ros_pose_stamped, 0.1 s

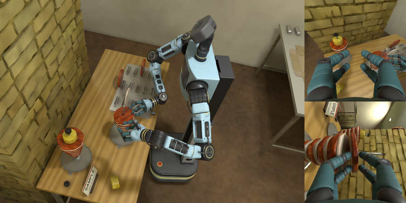R 414 130 241, 88 47 -7, 5 5 100, 14, tips 18 -14 130, 19 16 131, -19 15 132, -19 -15 130. L 450 387 440, 72 -49 -48, -57 -82 0, 26, tips 19 21 131, 19 -21 131, -19 -21 131, -19 21 131. Base. Camera 421 1056 1531, -8 -61 -78, -99 0 10
right_pose: {position: {x: 0.4142, y: 0.1303, z: 0.2406}, orientation: {x: 0.368, y: 0.631, z: 0.582, w: 0.357}}
right_gripper: {position: 0.0143}
right_thumb: {thumb_x: 0.0183, thumb_y: -0.0143, thumb_z: 0.1298}
right_index: {index_x: 0.0186, index_y: 0.0162, index_z: 0.1311}
right_middle: {middle_x: -0.0186, middle_y: 0.0151, middle_z: 0.1316}
right_ring: {ring_x: -0.0186, ring_y: -0.0151, ring_z: 0.1296}
left_pose: {position: {x: 0.4505, y: 0.3868, z: 0.4403}, orientation: {x: 0.822, y: -0.255, z: 0.487, w: 0.149}}
left_gripper: {position: 0.0258}
left_thumb: {thumb_x: 0.0186, thumb_y: 0.0209, thumb_z: 0.1311}
left_index: {index_x: 0.0186, index_y: -0.0211, index_z: 0.1312}
left_middle: {middle_x: -0.0186, middle_y: -0.0209, middle_z: 0.1308}
left_ring: {ring_x: -0.0186, ring_y: 0.0210, ring_z: 0.1308}
base: {forward: 0.0000, left: 0.0000, turn_left: 0.000}

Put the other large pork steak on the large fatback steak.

right_pose: {position: {x: 0.4151, y: 0.1303, z: 0.2405}, orientation: {x: 0.368, y: 0.631, z: 0.581, w: 0.358}}
right_gripper: {position: 0.0157}
right_thumb: {thumb_x: 0.0183, thumb_y: -0.0152, thumb_z: 0.1299}
right_index: {index_x: 0.0186, index_y: 0.0161, index_z: 0.1310}
right_middle: {middle_x: -0.0186, middle_y: 0.0150, middle_z: 0.1315}
right_ring: {ring_x: -0.0186, ring_y: -0.0152, ring_z: 0.1295}
left_pose: {position: {x: 0.4507, y: 0.3869, z: 0.4402}, orientation: {x: 0.822, y: -0.256, z: 0.487, w: 0.149}}
left_gripper: {position: 0.0256}
left_thumb: {thumb_x: 0.0186, thumb_y: 0.0214, thumb_z: 0.1312}
left_index: {index_x: 0.0186, index_y: -0.0206, index_z: 0.1307}
left_middle: {middle_x: -0.0186, middle_y: -0.0212, middle_z: 0.1307}
left_ring: {ring_x: -0.0186, ring_y: 0.0212, ring_z: 0.1308}
